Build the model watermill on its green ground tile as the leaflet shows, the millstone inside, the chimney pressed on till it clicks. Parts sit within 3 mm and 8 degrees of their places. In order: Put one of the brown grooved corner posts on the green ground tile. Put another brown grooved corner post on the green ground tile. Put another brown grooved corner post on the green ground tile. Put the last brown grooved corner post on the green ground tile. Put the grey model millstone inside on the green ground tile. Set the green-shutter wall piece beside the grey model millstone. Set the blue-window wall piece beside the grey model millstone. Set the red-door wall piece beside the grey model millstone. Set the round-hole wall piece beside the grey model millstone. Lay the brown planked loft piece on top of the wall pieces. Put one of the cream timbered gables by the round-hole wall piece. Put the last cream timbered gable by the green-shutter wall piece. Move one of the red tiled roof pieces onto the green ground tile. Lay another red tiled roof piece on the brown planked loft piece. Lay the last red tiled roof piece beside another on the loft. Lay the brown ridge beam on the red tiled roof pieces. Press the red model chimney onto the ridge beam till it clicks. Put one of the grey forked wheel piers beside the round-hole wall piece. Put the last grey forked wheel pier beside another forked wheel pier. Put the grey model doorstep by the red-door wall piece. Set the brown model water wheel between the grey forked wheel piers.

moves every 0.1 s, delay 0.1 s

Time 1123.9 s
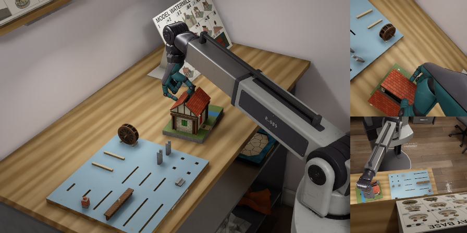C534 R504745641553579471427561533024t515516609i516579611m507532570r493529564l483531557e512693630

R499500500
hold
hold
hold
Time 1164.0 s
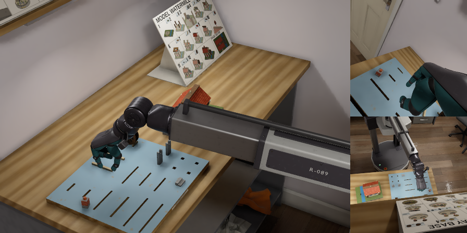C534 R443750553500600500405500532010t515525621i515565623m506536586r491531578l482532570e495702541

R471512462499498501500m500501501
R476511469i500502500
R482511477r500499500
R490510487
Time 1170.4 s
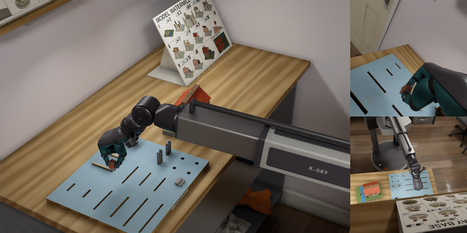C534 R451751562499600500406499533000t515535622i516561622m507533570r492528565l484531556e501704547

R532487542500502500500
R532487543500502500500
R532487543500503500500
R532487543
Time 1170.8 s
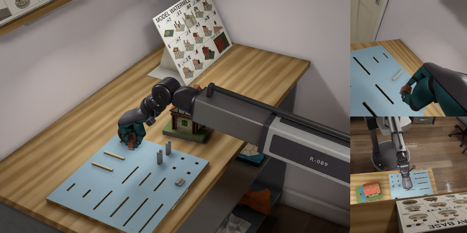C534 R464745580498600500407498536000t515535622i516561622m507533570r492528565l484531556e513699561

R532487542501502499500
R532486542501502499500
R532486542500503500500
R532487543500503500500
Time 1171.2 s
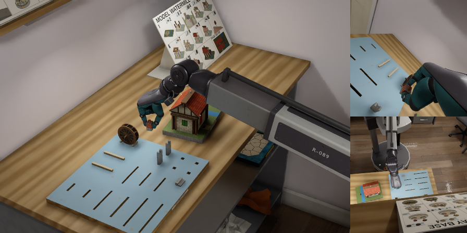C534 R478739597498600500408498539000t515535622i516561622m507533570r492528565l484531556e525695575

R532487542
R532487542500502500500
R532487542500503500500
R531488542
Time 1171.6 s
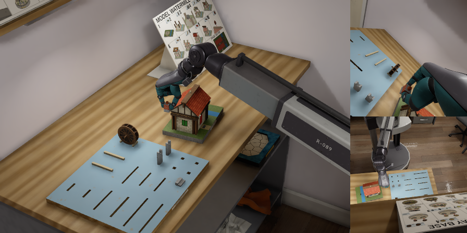C534 R490734613498600500409498541000t515535622i516561622m507533570r492528565l484531556e536690589

R531488541501502500500
R529489539501502500500
R523492531500502500500
R518497523500502499500
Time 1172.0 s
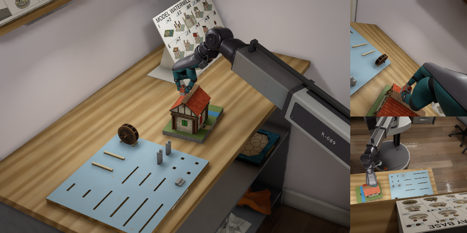C534 R505729632497600501410497544000t515535622i516561622m507533570r492528565l484531556e547686603

R510502513
R503505506
R500506502
R499504500
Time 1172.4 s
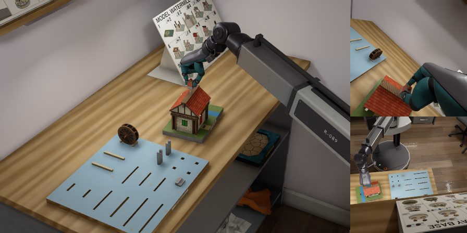C534 R510729638497600500411498546000t515535622i516561622m507533570r492528565l484531556e551685609

hold
hold
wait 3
R498500499
hold
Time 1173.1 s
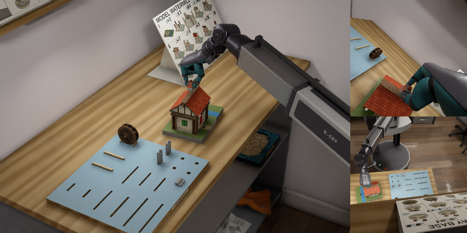C534 R510730639498600501411498546000t515535622i516561622m507533570r492528565l484531556e551686609

R499500499
hold
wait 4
R499502499
R498504499501500500500
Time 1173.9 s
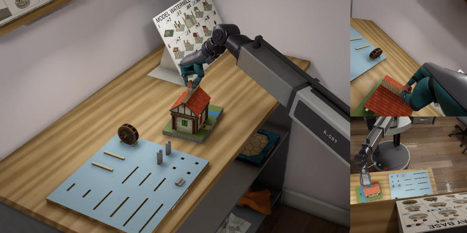C534 R510730638498600501411498546000t515535622i516561622m507533570r492528565l484531556e551686608

R498504499
R499503500
R499502500
R499502500
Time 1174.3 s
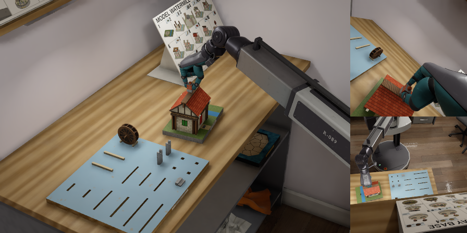C534 R510731638498600501411497546000t515535622i516561622m507533570r492528565l484531556e550688608

R499503500
R500503500t505528487l500500501
R499500500
hold
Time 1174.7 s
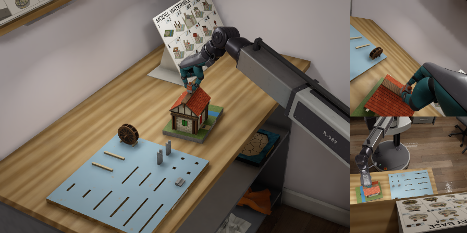C534 R510732638497600502411497546000t515535622i516561622m507533570r492528564l483531556e551688608

hold
hold
hold
hold
R500499500
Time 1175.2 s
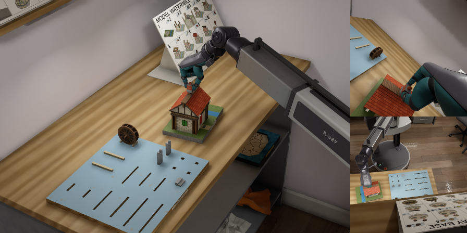C534 R510732638498600501411497546000t516534622i516561622m507533570r492528564l483531556e550688608

R500497500
hold
hold
hold
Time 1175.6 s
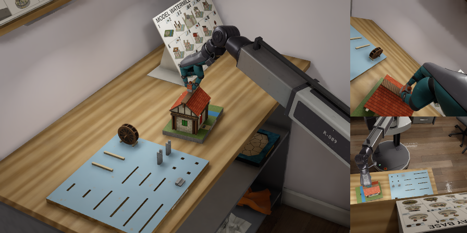C534 R510731638498600501411497546000t516534622i516561622m507533570r492528564l483531556e551687608

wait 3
R499500500500499500500
R499500500500498500500
R499501500500497500500
R499502499
hold
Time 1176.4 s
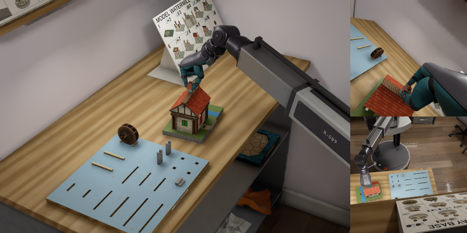C534 R510731638497600501410497543000t516534622i516561622m507533570r492528564l483531556e551687608

R499502500
R500503500
R500503500
R499500500
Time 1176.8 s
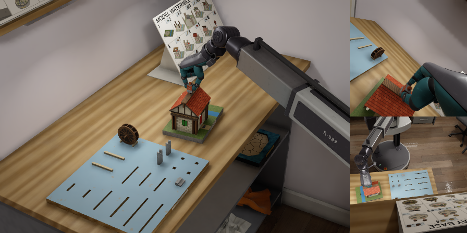C534 R510732638497600501410497543000t516534622i516561622m507533570r492528564l483531556e551688609

hold
hold
hold
hold
hold
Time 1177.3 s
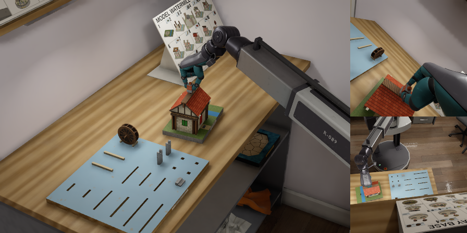C534 R510731638497600501410497543000t516534622i516561622m507533570r492528564l483531556e551688609

R500499500
R500497500
hold
hold
hold
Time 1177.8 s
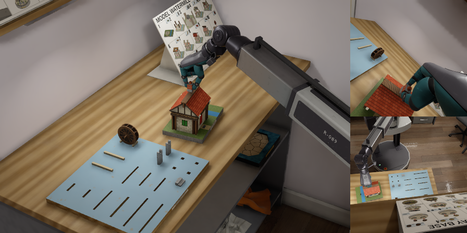C534 R510731638497600501410497543000t516534622i516561622m507533570r492528564l483531556e551687609

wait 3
R499500500
R499500501501500499500
R499501501
R499502500
R499503500
hold
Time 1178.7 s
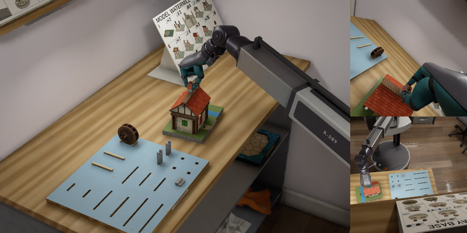C534 R510731638498600502410497543000t516534622i516561622m507533570r492528564l483531556e550687609

R499502500
R499503500
R499504500
R499504500
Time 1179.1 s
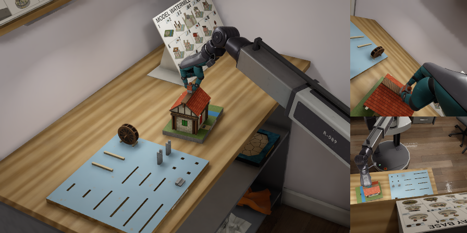C534 R510732638498600502410497543000t516534622i516561622m507533570r492528564l483531556e550688609

R499504500
hold
hold
R499500500
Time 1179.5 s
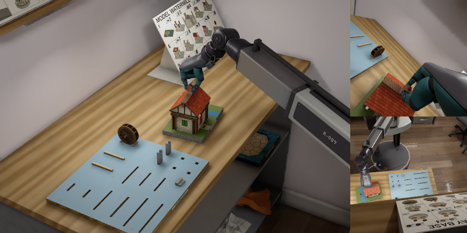C534 R510733638498600502410497543000t516534622i516561622m507533570r492528564l483531556e550689609

hold
hold
hold
hold
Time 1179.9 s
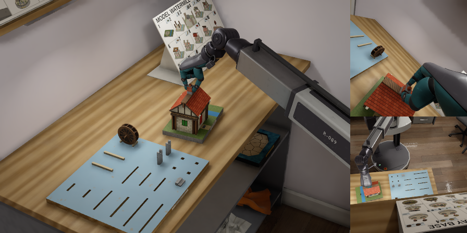C534 R510733639498600502410497543000t516534622i516561622m507533570r492528564l483531556e550689609

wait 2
R499502499
R499503499
R499504500
R499504500
R499505500
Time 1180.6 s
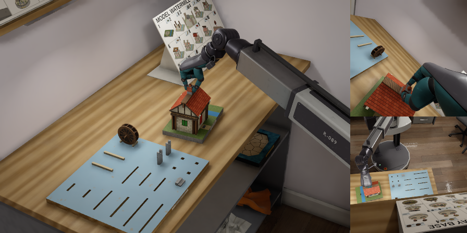C534 R510734638498600502410497543000t516534622i516561622m507533570r492528564l483531556e550690608

R499506500
R499507500
R499508500
R499509500
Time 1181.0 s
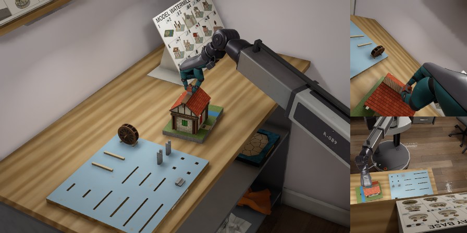C534 R510734638498600503410497543000t516535622i516561622m507533570r492528564l483531556e550690608

hold
Rt503528486
hold
hold
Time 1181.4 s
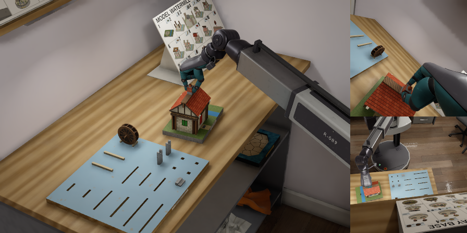C534 R510734638498600503410497543000t515535621i516561622m507533570r492528564l483531556e550690609

R499506500
R499504500
R499503500
R499501500
hold
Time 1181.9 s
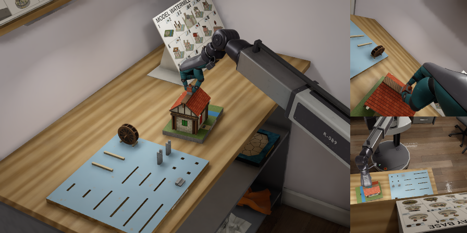C534 R510734638498600502410497543000t515535621i516561622m507533570r492528564l483531556e550690608

hold
Rt503522491i504478493
Rt501508497i501492498r500500499
Rt500499500i499500500r500499500l501500500
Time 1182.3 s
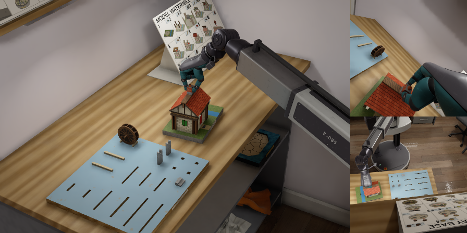C534 R510734638498600502410497543000t516535621i518562622m507533570r492528564l483531556e550690608

R499502500i499500500r499500500l500500499
Rt499499500i499500500r500500499l499500500
Ri499500500r500501500l500500501
Rt500497500i499502500l500500501
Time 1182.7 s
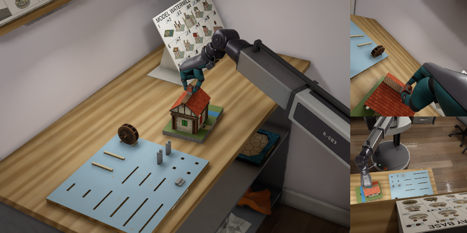C534 R510734638498600502410497543001t515533622i516564622m507533570r492528564l482531556e550690608

Rt500492500i499507500m500500504r500500503l501500504
Rt500491500i499508500m500501505r500501507l500500505
Rt500495500i500505500m499502511r500501505l500501509
Rt500499500i500501500m499501506r500501503l500500506
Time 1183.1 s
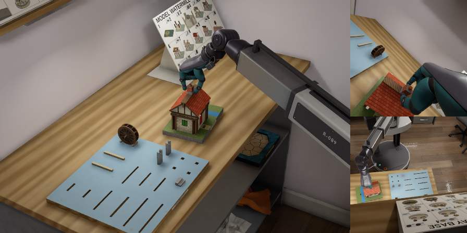C534 R510734638498600502410497543011t515525622i515570623m507533574r492529569l483531560e550690608

Rm499501504r499502507l499501505
Rm500501503l499502504
Rl500502504
Rm500501503r500501502l500501505
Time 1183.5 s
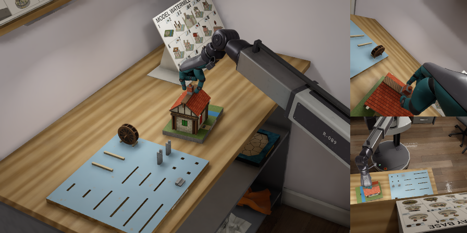C534 R510734638498600502410497543012t515525622i515570623m507534581r491531576l482532567e550690608

R499499500m500501503
R499492500m500501503r500500501l500500501
R499484500m500501503l500500501
R499480499500501500500m500501503
R499480498500502501500t500501500i500501500
